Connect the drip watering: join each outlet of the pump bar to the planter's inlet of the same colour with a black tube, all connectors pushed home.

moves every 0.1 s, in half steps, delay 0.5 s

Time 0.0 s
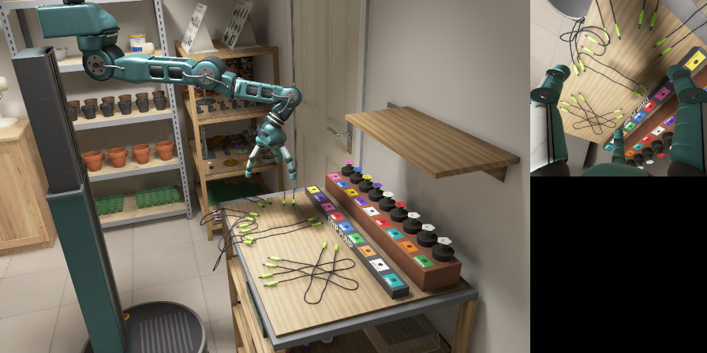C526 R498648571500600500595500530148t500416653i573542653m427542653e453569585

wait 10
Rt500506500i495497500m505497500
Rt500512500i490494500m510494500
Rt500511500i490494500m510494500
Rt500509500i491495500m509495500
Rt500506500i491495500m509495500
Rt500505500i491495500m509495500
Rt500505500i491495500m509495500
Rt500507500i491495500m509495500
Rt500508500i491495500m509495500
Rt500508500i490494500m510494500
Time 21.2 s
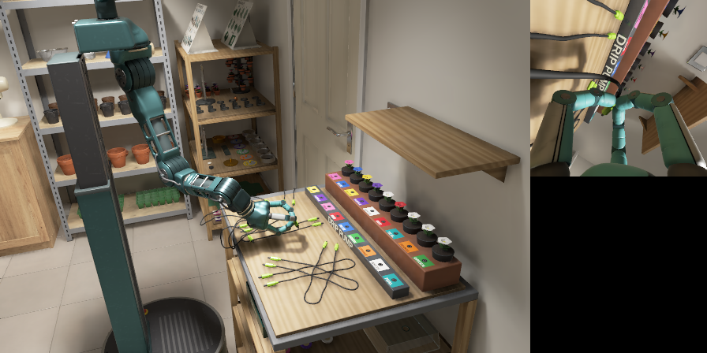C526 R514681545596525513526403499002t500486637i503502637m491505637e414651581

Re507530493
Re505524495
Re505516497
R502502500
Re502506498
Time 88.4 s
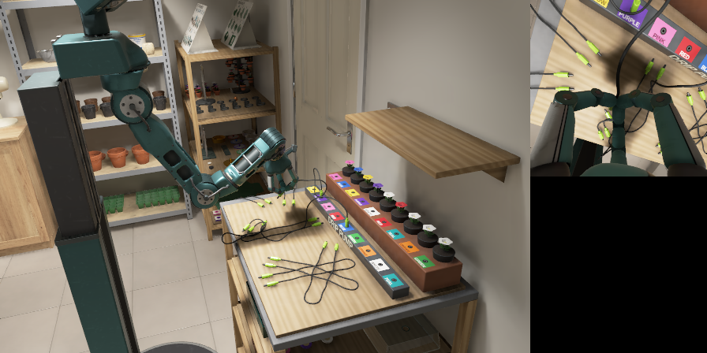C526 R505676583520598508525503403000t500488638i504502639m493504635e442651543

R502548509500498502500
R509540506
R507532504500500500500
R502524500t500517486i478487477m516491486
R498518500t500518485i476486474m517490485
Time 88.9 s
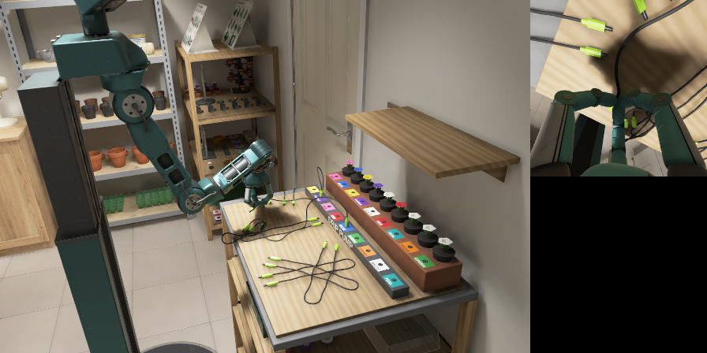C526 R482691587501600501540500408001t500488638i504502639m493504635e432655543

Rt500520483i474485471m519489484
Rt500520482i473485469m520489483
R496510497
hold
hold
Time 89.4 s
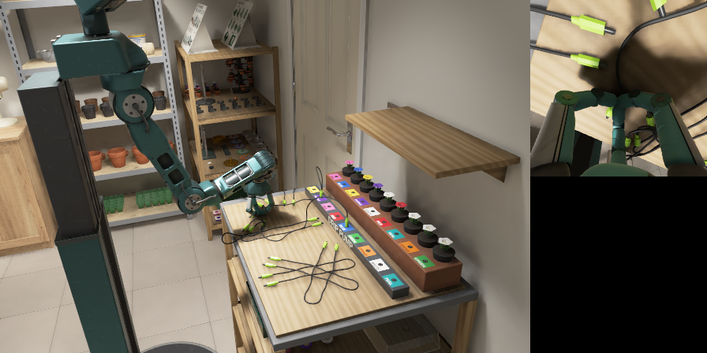C526 R483700588500600500540500409001t500488638i504502639m492504633e432655544

Ri474485470m519489484
Rt500514487i482489479m513492490
Rt500501495i499500492m500500499
Rt500491499i512507497m491505503
Rt500490500i515509498m489507505
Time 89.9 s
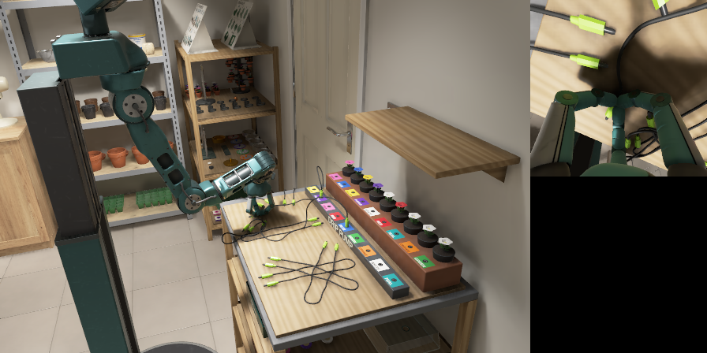C526 R483700588500600500540500409001t500488638i504502639m492504632e432655544

Rt500490501i514508502m487507507
Rt500497500i507504502m487507508
Ri502501501m495503503
Rm501500500
hold
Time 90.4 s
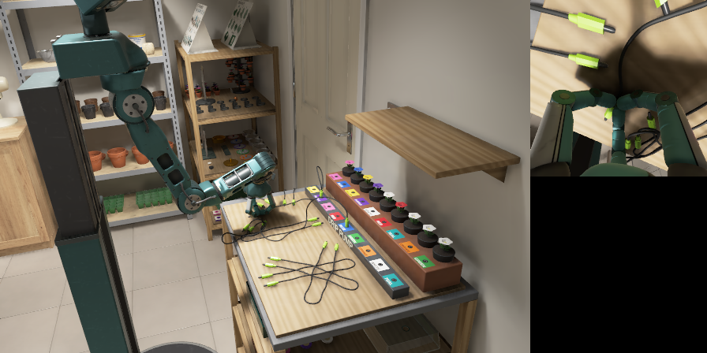C526 R483701588500600500540500409004t500487635i506503634m491505630e432655544

hold
hold
hold
R500494500
R500486500
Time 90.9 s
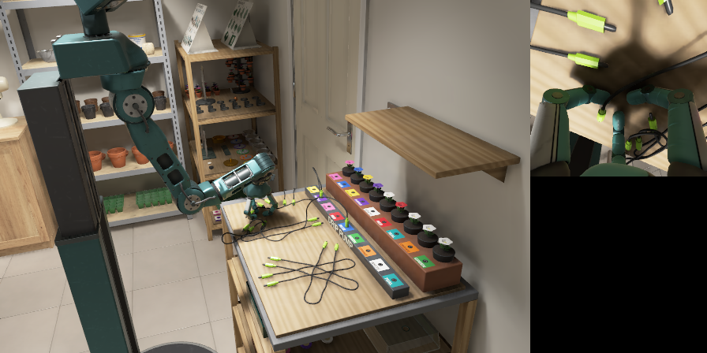C526 R483702588500600500540500408028t500478636i519511636m480512637e431656543

R496472499
R493460496500500498500
R487452493503500496500
R484450491
R484460491500500498500
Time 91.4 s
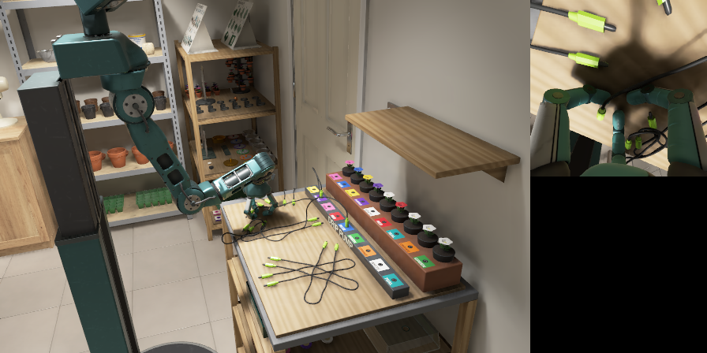C526 R483701588500600500540500408027t500478636i519511636m481511637e431656543

R489472494500500498500
R495488497
R498496500
hold
hold
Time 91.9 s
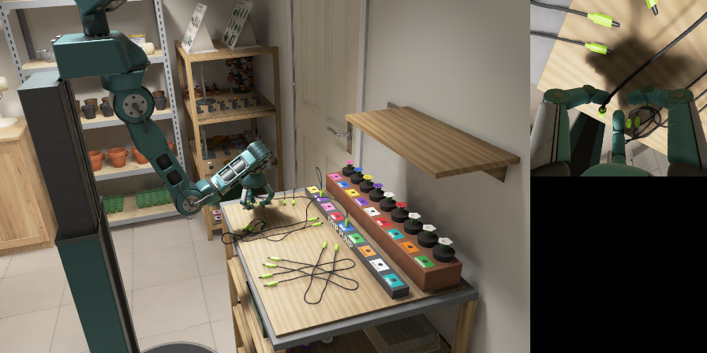C526 R480689586502600502540501408027t500478636i519511636m481511637e430656543

hold
hold
hold
hold
R502506500t500498500i502501500m498501500
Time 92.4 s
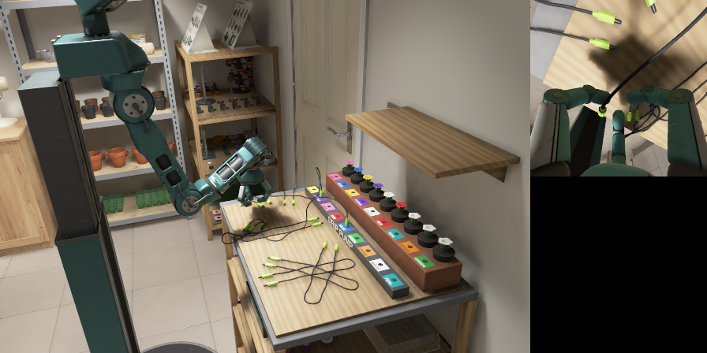C526 R479686586503600502540500408027t500478636i519511636m481511637e430656542

R504514503t500492500i507504500m494504500
R507524504t500488503i511507504m489506504
R509530506t500486508i515508511m486508511
R511534504t500483515i513508514m484509515
R509534504t500485512i513507511m487508511
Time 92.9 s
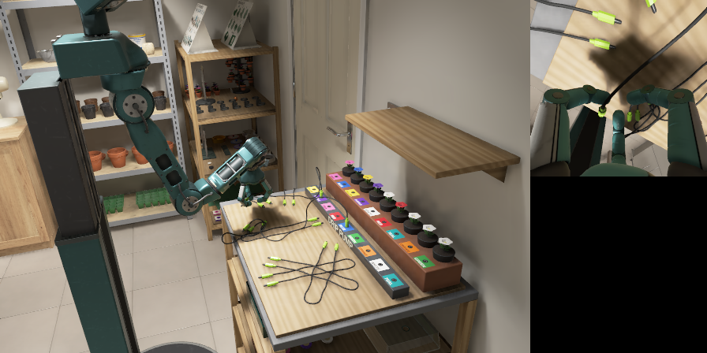C526 R479687586503600502540500408027t500478636i519511636m481511637e430656543

R508526502t500490507
R504516501
R502506500
hold
hold
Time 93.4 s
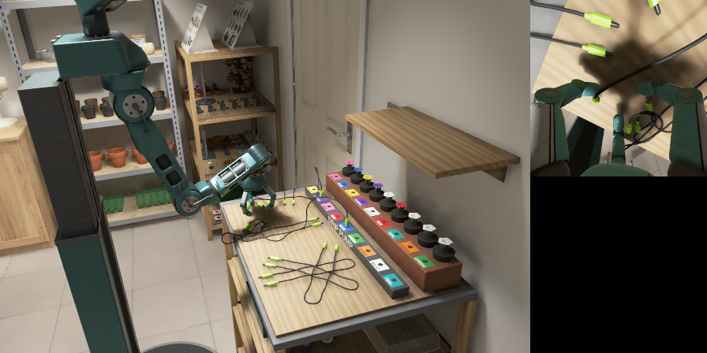C526 R481694587503600502540500408067t500459648i536521649m463521650e430656542

hold
hold
hold
hold
R500492500
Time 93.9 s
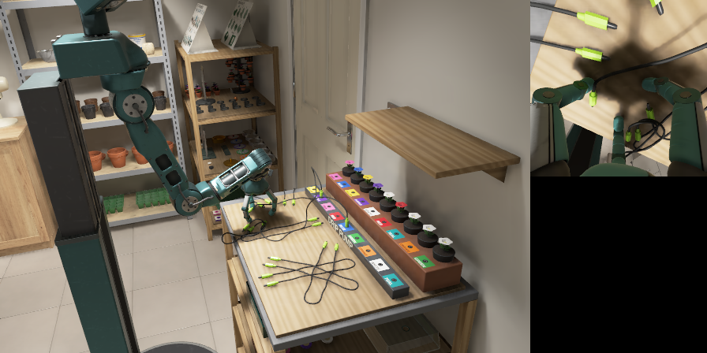C526 R482697587503600502540500408079t500452652i541524652m458524652e430656542

R500484502
R502472502
R500464500
R500468498
R500478498
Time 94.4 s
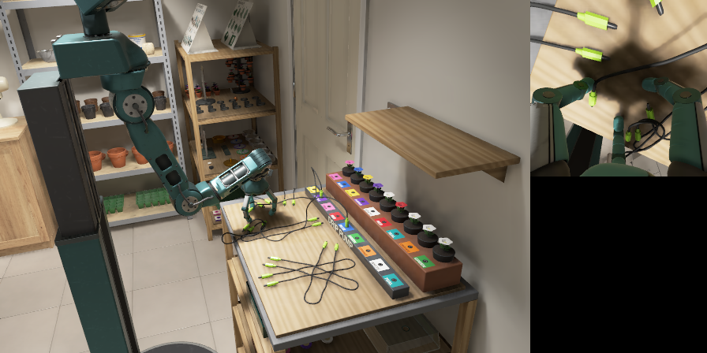C526 R482697587503600502540500408079t500452652i541524652m458524652e430656542

R500488500
hold
hold
R500500500
hold
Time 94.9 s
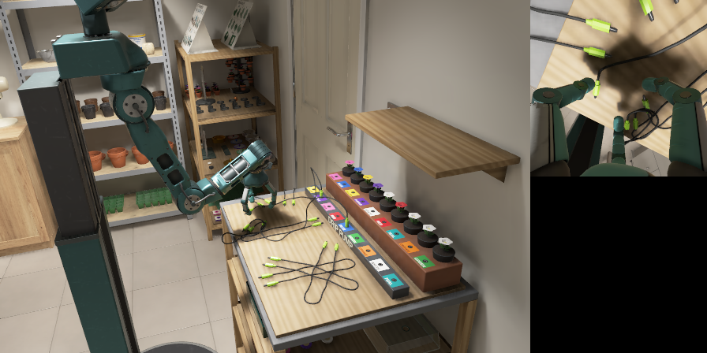C526 R482690587503600502540500408079t500452652i541524652m458524652e431655543

hold
hold
hold
hold
hold
